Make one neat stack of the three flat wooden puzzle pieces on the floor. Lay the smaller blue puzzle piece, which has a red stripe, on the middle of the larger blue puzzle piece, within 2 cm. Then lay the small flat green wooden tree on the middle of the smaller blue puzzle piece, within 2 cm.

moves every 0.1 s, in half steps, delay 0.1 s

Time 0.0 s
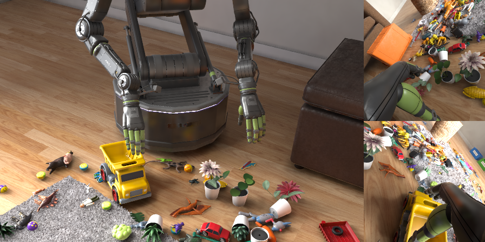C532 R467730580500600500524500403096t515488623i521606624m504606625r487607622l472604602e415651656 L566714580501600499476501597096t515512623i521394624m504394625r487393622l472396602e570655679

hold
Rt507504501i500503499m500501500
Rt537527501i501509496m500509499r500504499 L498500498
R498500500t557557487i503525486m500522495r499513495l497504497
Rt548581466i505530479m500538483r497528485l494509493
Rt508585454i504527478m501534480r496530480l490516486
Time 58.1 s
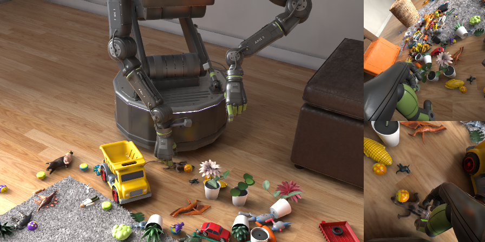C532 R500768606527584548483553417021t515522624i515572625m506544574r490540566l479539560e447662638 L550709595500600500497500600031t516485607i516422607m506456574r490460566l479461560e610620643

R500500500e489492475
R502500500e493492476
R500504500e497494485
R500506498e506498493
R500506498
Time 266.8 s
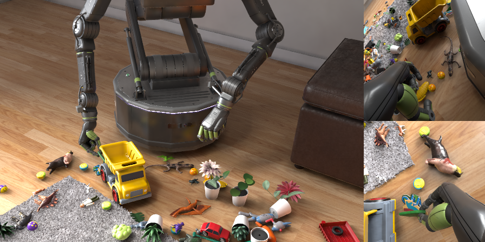C532 R423766611565560454427566483000t515536624i516553625m507545563r489543556l478542551e409655672 L537736600514598511577483561030t516484607i516422608m506456574r490460566l479461560e592650661

R504506501506514499500
R504504499505512497500
R502504498504508499500i496480490
R504506499502504498500
R505508497
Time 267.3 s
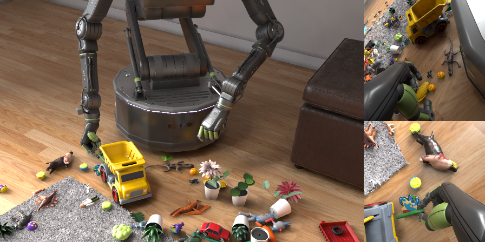C532 R424768610561561450427568493000t516537624i520553625m507545563r489543556l478542551e411656672 L537736600514598511577483561030t516484607i516422608m506456574r490460566l479461560e592650661

R504510499t507518493i500482492
R502510500
hold
R500500498t502517493i503483492
hold
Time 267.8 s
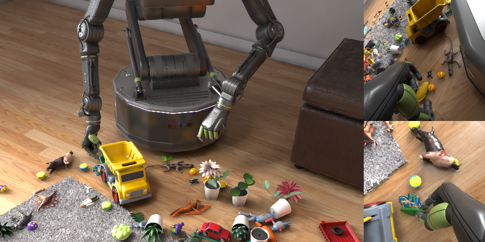C532 R425770610562561450427568493000t522537623i518554626m507545563r489543556l478542551e413658670 L537736600514598511577483561030t516484607i516422608m506456574r490460566l479461560e592650661

Rt499516494i502481492
Rt499512496i498483493
R500498500t500504499i499495498
Rt501499500i503501500
Rt501497500i502503500
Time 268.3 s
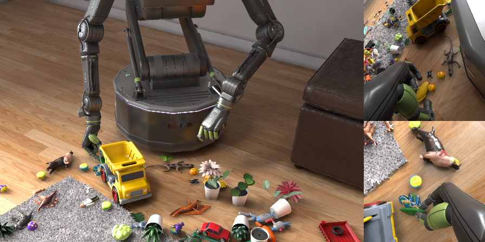C532 R425770610562561450427568493000t522536624i519555626m507545563r489543556l478542551e413658670 L537736600514598511577483561030t516484607i516422608m506456574r490460566l479461560e592650661

Rt500496500i501505500
R500498500t496483500i499520499m500499505r500499504l501498503
Rt495483501i497520500m500500506r500499503l500499503
R497496503t495488500i497513500m500500506r500498506l501498505
R495494505t497496500i497504500m500500505r500499504l500499503
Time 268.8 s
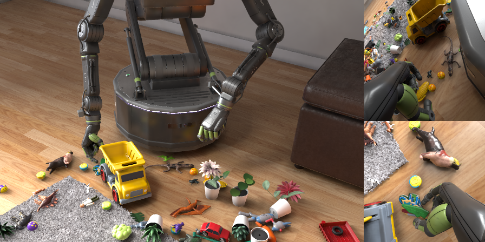C532 R425770610562561450427568493027t518518625i517576626m507545569r490541560l478540555e412657671 L537736600514598511577483561030t516484607i516422608m506456574r490460566l479461560e592650661

R494494507t498499500m500499504l500500503
R494494507m499499503r500500502l501500502
R491490512t499500500i499500500r500500502l501500502
R491486514m500500501r500500502
R493480513r500500502l500500501
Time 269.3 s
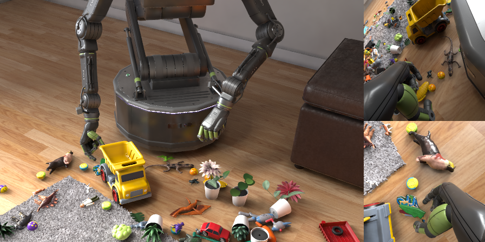C532 R422767613562561450427568493028t516517624i515576626m506544573r490541564l478540558e410655674 L537736600514598511577483561030t516484607i516422608m506456574r490460566l479461560e592650661

R494474509m500500501
R494464507
R494452507r500500501
R496434507
R497424505e458454542
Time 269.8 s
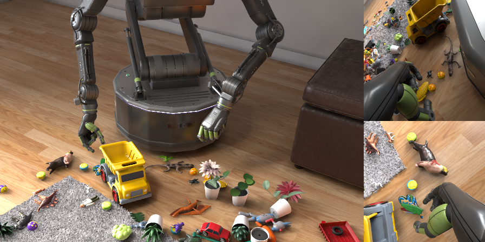C532 R421756615561561450427568493028t515517624i515576626m506544574r490540566l478540559e402648684 L537736600514598511577483561030t516484607i516422608m506456574r490460566l479461560e592650661

R497434503e464460531
R498452502e475470519
R500474502e488484510
Re497496503
hold
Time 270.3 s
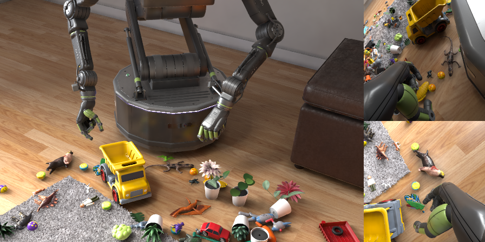C532 R421745616562561450427568493028t515517624i515576626m506544574r490540566l478540559e397641689 L537736600514598511577483561030t516484607i516422608m506456574r490460566l479461560e592650661

hold
Lt503494501i502502502m499503499r500503499l501502499
Lt504490501
Lt504490501i502502502m500503499
R500498498 Lt504490500i502502501m500503499r500503499l501502500
Lt504490500i502502502m500503499
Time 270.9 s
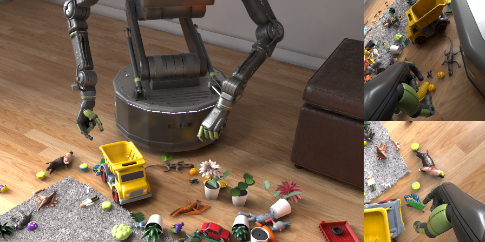C532 R421745616562561450427568493028t515517624i515576626m506544574r490540566l478540559e397641689 L537736600514598511577483561016t521473608i519424610m506460573r490463565l479463559e592650661

Lt503490499i501503501
Lt502490498i502503501m500502498r500502500l501501501
Lt500490498i501503501
Lt500492499i501503501
Lt500494501i500503501l501501501
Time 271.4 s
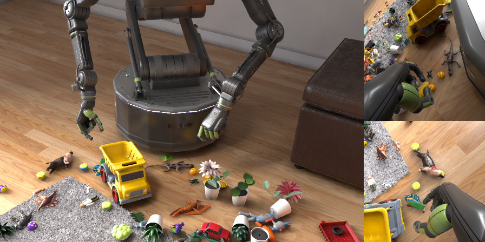C532 R421745616562561450427568493028t515517624i515576626m506544574r490540566l478540559e397641689 L537736600514598511577483561000t524457606i521429612m505463571r491466565l480465559e592650661

Lt500496503i500503501
Lt499496503i500503501l501500501
L500500500500498500500t500498501i500501500
L496506499502492502500t500498501i500501500
L493516496501486504500
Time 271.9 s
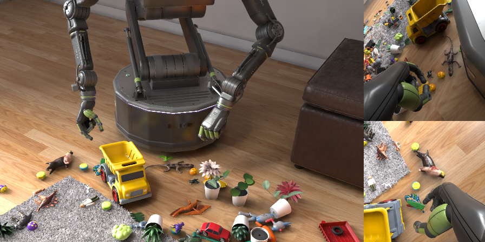C532 R421745616562561450427568493028t515517624i515576626m506544574r490540566l478540559e397641689 L537737600513599511576483563000t523452610i521432613m505463570r491467566l480466560e591650661

L489522495501478504500t500498501
L486526497503474505500t500499501
L486528497503472505500t500499501
L487528495503472505500t500499501
L487528495503472507500
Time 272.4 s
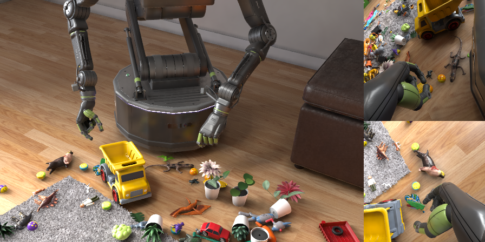C532 R421745616562561450427568493028t515517624i515576626m506544574r490540566l478540559e397641689 L533744599505599516559484579000t524451611i521433613m505463570r491467566l480466560e583655664

L485528495501472506500t500499501
L484528496501472504500t500500502
L486526497503472505500
L487528495503472505500t500501502
L487528495503472505500t500502502
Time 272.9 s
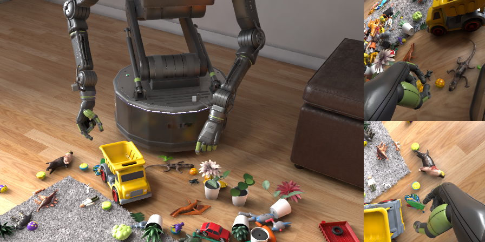C532 R421745616562561450427568493028t515517624i515576626m506544574r490540566l478540559e397641689 L529752598495598519537485592000t524451614i521433613m505463570r491467566l480466560e573660666

L486528497501472506500t500502502
L486528497501474506500t500502502
L487526495503474505500t500502502
L489524495503474505500t500502502
L490520498502480502500t499502502
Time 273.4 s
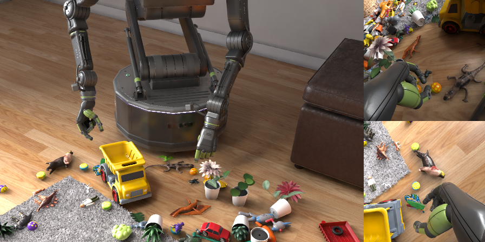C532 R421745616562561450427568493028t515517624i515576626m506544574r490540566l478540559e397641689 L525759597484597518513484598000t524454617i521433613m505463570r491467566l480466560e562662666

L492514498500486502500t499503502
L496506499t499503502
hold
hold
Lt500504501i501501500
Lt499504501i500501500
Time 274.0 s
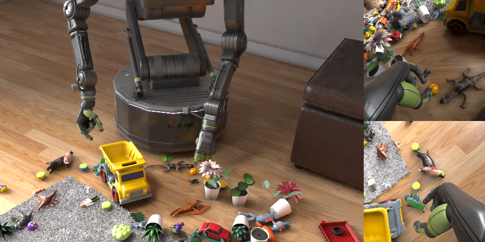C532 R421745616562561450427568493028t515517624i515576626m506544574r490540566l478540559e397641689 L524761597482597517507484598000t522457620i521433613m505463570r491467566l480466560e558663666

Li500500501
Lt498504501
hold
Lt498504501i500499501
Lt498504501
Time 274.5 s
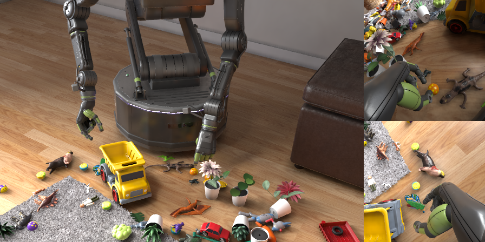C532 R421745616562561450427568493028t515517624i515576626m506544574r490540566l478540559e397641689 L524761597482597517507484598002t520465622i521432615m505463570r491467566l480466560e558663666

Lt497504502
Lt497503501
Lt497502501i500499501
Lt498502501
Lt499502501
Li500499501
Lt499505501i499495504
Lt499517503i497484509m500498501r500499500
Lt500531502i496473508m501496502r500498500l500499500
Lt500535498i495472502m501495502r500496498l499497500
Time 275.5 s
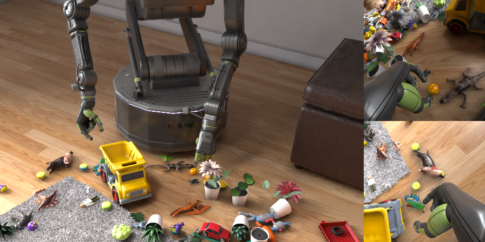C532 R421745616562561450427568493028t515517624i515576626m506544574r490540566l478540559e397641689 L524761597482597517507484598027t514481626i519418624m506462571r491466566l480466560e558663666

Lt501524496m500496502r499495500l500497501
Lt500512497m500497502l500499500
Lr499498502l500499500
Li500499500r500499501l500499500
Lr500499500
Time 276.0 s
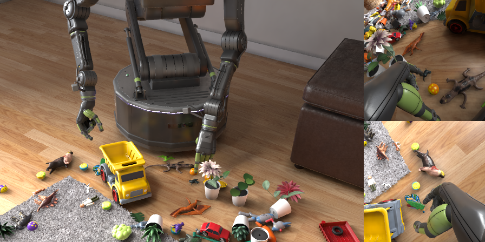C532 R421745616562561450427568493028t515517624i515576626m506544574r490540566l478540559e397641689 L524761597482597517507484598072t515512623i515394624m506457574r490460566l479462561e558663666

Ll500499500
Ll500499499e508498494
Le517496487
Le525494481
Le525492479
Le524490477
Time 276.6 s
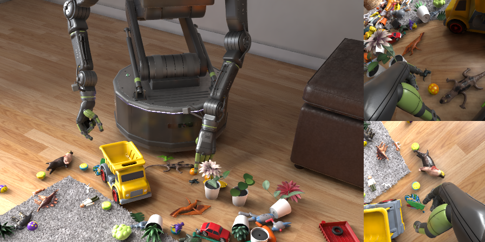C532 R421745616562561450427568493028t515517624i515576626m506544574r490540566l478540559e397641689 L524761597483597517507484598072t515512623i515394624m506457574r490460566l479461560e563661663

Le522490476
Le520488476
L502500498e518488475
Le514488472
Le514486472
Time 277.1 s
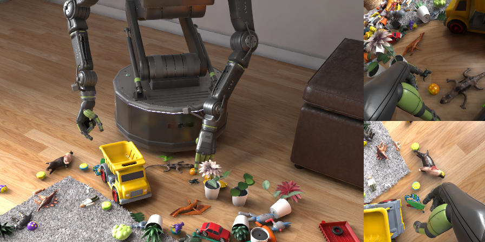C532 R421745616562561450427568493028t515517624i515576626m506544574r490540566l478540559e397642689 L523761597482597517507484598072t515512623i515394624m506457574r490460566l479461560e568658656

Lt500494502i500506502e510488476
L500504500t500489502i500511502
L500508500t500489501i500512501
L498508502t500489500i500511500
L498508502500502498500t500491499i500508499
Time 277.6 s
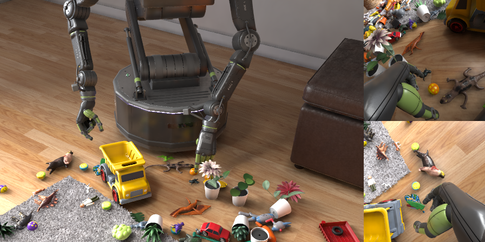C532 R421745616562561450427568493028t515517624i515576626m506544574r490540566l478540559e397641689 L524763597482597517507484598051t515499625i515409626m506457574r490460566l479461560e567657653

L498510502t500497500i500504500
L498510500t500497500i500502500
L498508500t500495500i500505500m500500499r500500499l500500499
L498508500t500498500i500501500m500500501r500500501l501500500
L498510500500502500500t500497500i500504500m500500499r500500499l500500499
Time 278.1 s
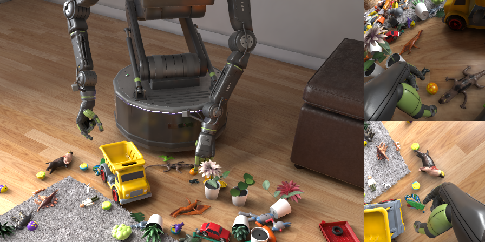C532 R421745616562561450427568493028t515517624i515576626m506544574r490540566l478540559e397641689 L523765597483597517508484598040t515492625i515416625m506457574r490460566l479461559e563657652

L500510500t500501500i500498500m500500501r500500501l500500501
L498508500
L498508500
L500508500
L498508500500502500500
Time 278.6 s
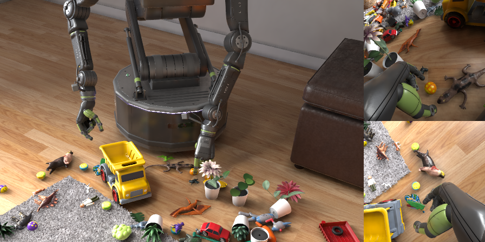C532 R421745616562561450427568493028t515517624i515576626m506544574r490540566l478540559e397641689 L523768597483597517509484598042t515492625i515414625m506457575r490460566l479461560e559657651

L498510502l500500499
L498510500
L500510500
L497512503500502500500
L496514509
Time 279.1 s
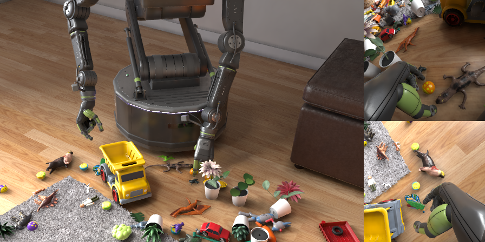C532 R421745616562561450427568493028t515517624i515576626m506544574r490540566l478540559e397641689 L522771598484597518510484598042t515492625i515414625m506457575r490460566l478461559e551657649

L498506498e448494494
L502500490498500498500e466494494
Le484496496
R500498500500500502500
hold
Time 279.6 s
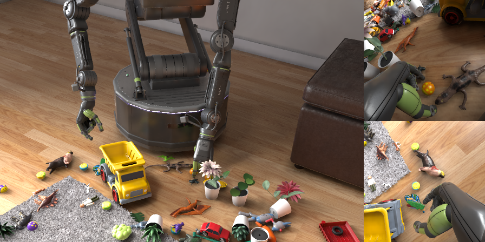C532 R421745616561561450427568493028t515517624i515576626m506544574r490540566l478540559e397642689 L522772598485597517511484598042t515492625i515414625m506457575r490460566l478461559e544656649

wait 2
Li500501500
Lt500496500i500505500
hold
Li500505500
Lt500497500i500505500
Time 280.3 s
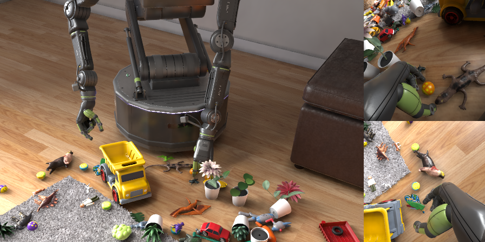C532 R421745616561561450427567493028t515517624i515576626m506544574r490540566l478540559e397642689 L522772598485597517510484598036t515489625i515419625m506457575r490460566l478461559e544656649

Lt500497500i500505500
Lt500497500i500505500
Lt500496500i500505500
Lt500496500i500505500
Lt500496500i500505500
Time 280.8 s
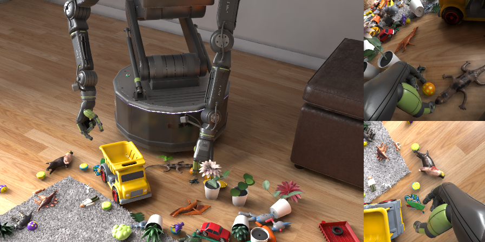C532 R421745616561561450427567493028t515517624i515576626m506544574r490540566l478540559e397642689 L522772598485597517510484598027t515484625i515427625m506457575r490460566l478461559e544656649

Lt500495500i500505500
Lt500495500i500505500
Lt500495500i500505500
Lt500495500i500505500
Lt500495500i500505500
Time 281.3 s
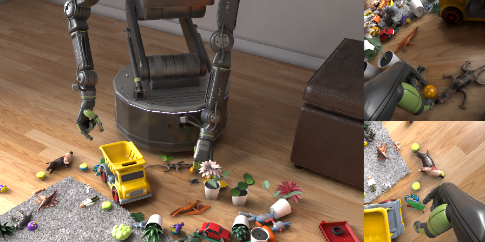C532 R421745616561561450427567493028t515517624i515576626m506544574r490540566l478540559e397642689 L522772598485597517510484598016t515477625i515435626m506457575r490460566l478461559e544656649

Lt500495500i500506500
Lt500498499i500502499m500500499
Lt500494498i501506498m500500498r500500498l501500499
Lm500500497r500500497l501500497
Lt501493499m500500497r500500497
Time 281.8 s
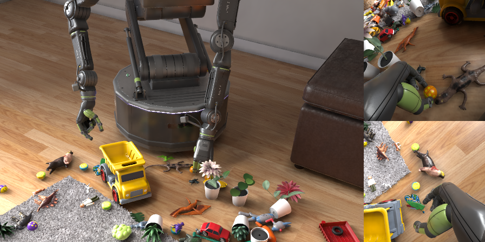C532 R421745616561561450427567493028t515517624i515576626m506544574r490540566l478540559e397642689 L522772598485597517510484598012t515474624i516437625m506456573r490460565l479461558e544656649

Lm500500497r500500497l500500497
Lt500496500i500504499m500500497r500500497l500499498
Lm500500497r500499498
hold
L501500506504498501500e528504502
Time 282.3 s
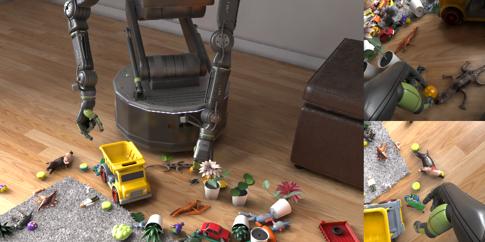C532 R421745616561561450427567493028t515517624i515576626m506544574r490540566l478540559e397642689 L522771598485597517510484598013t515474625i515438625m507456568r490460561l479460555e544656648

L499494504506498501500e556506505
L503486495506498501500t501495499i501505499r500499499e556504505
L502482492506498501500
L501484496506498501500i500503500
L498490500508496502500t500499500
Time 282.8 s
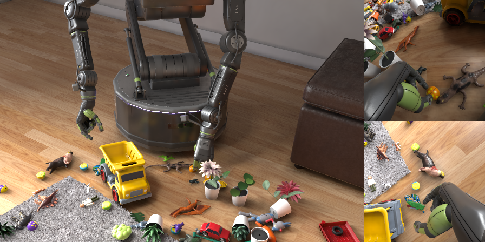C532 R421745616561561450427567493028t515517624i515576626m506544574r490540566l478540559e397642689 L522768597484596522508479597005t516469624i516442624m507456568r490459560l479460555e556657649

L496494501508496500500t499498501i500501501m500500506r500501506l500501505
L496496501t499497501i500502501
Lt499496500i500503500
Lt500494500i501505500
Lt500495500i501505500
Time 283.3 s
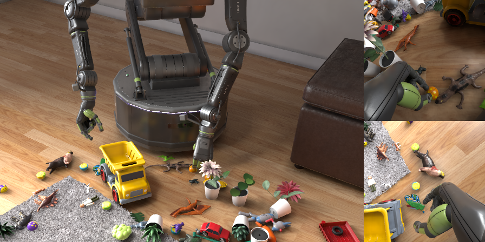C532 R421745616561561450427567493028t515517624i515576626m506544574r490540566l478540559e397642689 L521767598484595525507476597000t515465624i516446626m507456574r490460566l479461560e557656648

Lt500495500
L494502501498502502500t500495500
L483502502497504503500t500495500
L478504505497506505500t501495498i501506498m500500499r500500499l500500499
L483506504497506503500t501495498m500500497r500500497l500500497
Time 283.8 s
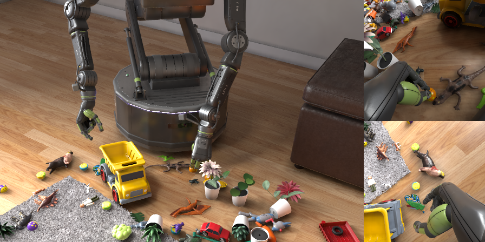C532 R421745616561561450427567493028t515517624i515576626m506544574r490540566l478540559e397642689 L518768598482595524510478597000t515460625i517448626m507456574r490460566l478461560e555656648

L488512508l501500497
L498512502500500502500m500500497r500500497
L505508497498498502500m500500497l500499498
L510504494r499499498
L512506503500498502500t500496498i500504498
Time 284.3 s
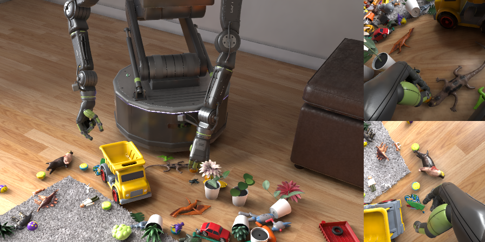C532 R421745616561561450427567493028t515517624i515576626m506544574r490540566l478540559e397642689 L518770599482596522511479597000t515460624i517449625m507456569r490459562l479460556e549656648

L514504503500496502500t500494498i500506498m500500499r500499498l500500499
L514504503500496502500i501506498m500500499
L512502503498496502500m500500498l501500499e514506511
L514502503498496500500r500500499e517508514
L514502501500496500500t501495499i501505499e516506512
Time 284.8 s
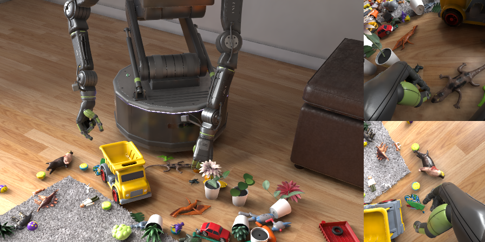C532 R421745616561561450427567493028t515517624i515576626m506544574r490540566l478540559e397642689 L521771599480596520507481598000t515460624i517449625m507456567r490458560l479460554e552657650

L514502503500496502500m500500501e512504511
L512502503498496502500r500500501e510504510
L508500502t501496499i500502499m500500502l500500501e507502506
Li499501500m500500503r500501503l500500502e503500503
Lt500496499i499500500m500500504r500501503l500501503
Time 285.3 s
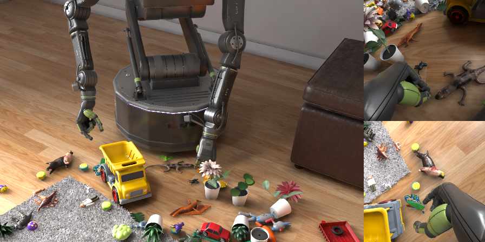C532 R421745616561561450427567493028t515517624i515576626m506544574r490540566l478540559e397642689 L524771600479596519505482598000t515461625i517450625m507456569r490459561l479460555e554658652

Lt500495499i500502500r500501503l500501503
Lt501493498i501506498m499500500r499500500l500500501
Lt501493498m500500498r499499498l500499498
L500500498t501493498i501507498m500500497
Lt501493498m500500497r500499497l501499498
Lt501494498i501505498e504496491
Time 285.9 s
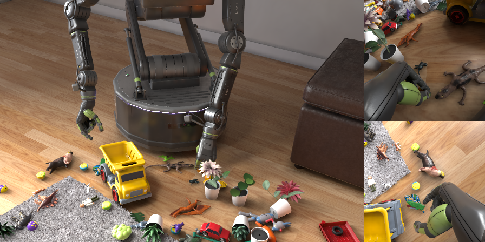C532 R421745616561561450427567493028t515517624i515576626m506544574r490540566l478540559e397642689 L524771600479596519505482598000t515459625i517449626m506456569r490459561l478460556e554658651

Lt501495499r500500499
Lt500498499i500501500m500500501r500500501l500501501
Lt501498499i500498500m500500503r500501503l500501502e500496492
Lt501498499i500497501m500500504
L500498498t500505500i499491502r500500502l500500502
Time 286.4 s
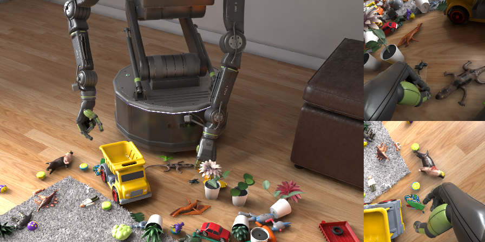C532 R421745616561561450427567493028t515517624i515576626m506544574r490540566l478540559e397642689 L524771600479596519505482598000t514461625i517450625m506456570r490459562l478460556e554657649

L502496500t500516500i498480501m500500503r500500502
L502494498t500522500i498473501m500500503r500500502l501501502
L502494498i499481498r500500502l500500501
L504496501500498500500r500500502l500500501
L504498499
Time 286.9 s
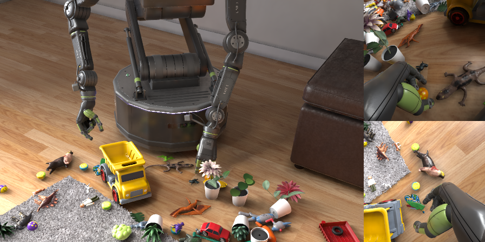C532 R421745616561561450427567493028t515517624i515576626m506544574r490540566l478540559e397642689 L525770600479596519505482598027t515482625i515423626m506456574r490459565l478461559e559657650

L504500499498498500500
L506500499i500501500
L508500502498500500500i500501500
L507500497497500497500
L506500499
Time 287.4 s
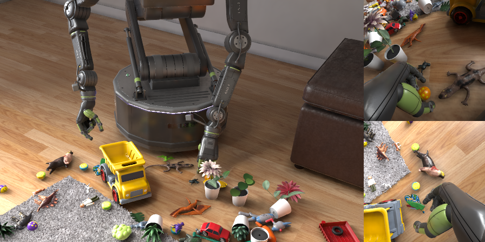C532 R421745616561561450427567493028t515517624i515576626m506544574r490540566l478540559e397642689 L526770599480596517503484599030t514484625i515423625m506456574r490459566l478461559e560658652

L506500499498498500500
L508500500498498500500
L504502499498498500500
L504502499
L502504500498500500500
